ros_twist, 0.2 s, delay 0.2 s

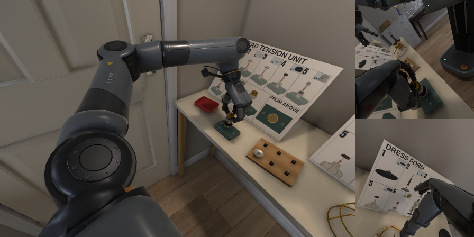R 593 -162 227, 0 0 -100, 88 -48 0, 96, tips 17 -13 122, 29 106 123, 6 107 125, -18 107 121. L 547 257 80, -1 0 -100, 23 97 -1, 11, tips 17 -27 108, 25 -64 109, 6 -44 75, -13 -40 66. Camera 106 63 471, 49 55 -67, 75 -66 0

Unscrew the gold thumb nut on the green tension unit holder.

right_twist: {linear: {x: 0.000, y: 0.000, z: 0.000}, angular: {x: 0.00, y: 0.00, z: 0.00}}
right_gripper: {position: 0.096}
right_thumb: {thumb_x: 0.000, thumb_y: 0.000, thumb_z: 0.000}
right_index: {index_x: 0.000, index_y: 0.000, index_z: 0.000}
right_middle: {middle_x: 0.000, middle_y: 0.000, middle_z: 0.000}
right_ring: {ring_x: 0.000, ring_y: 0.000, ring_z: 0.000}
left_twist: {linear: {x: 0.003, y: 0.005, z: -0.001}, angular: {x: 0.04, y: -0.02, z: 1.92}}
left_gripper: {position: 0.000}
left_thumb: {thumb_x: 0.004, thumb_y: -0.009, thumb_z: 0.000}
left_index: {index_x: 0.000, index_y: 0.007, index_z: -0.004}
left_middle: {middle_x: 0.000, middle_y: 0.000, middle_z: 0.000}
left_ring: {ring_x: 0.000, ring_y: 0.005, ring_z: -0.005}
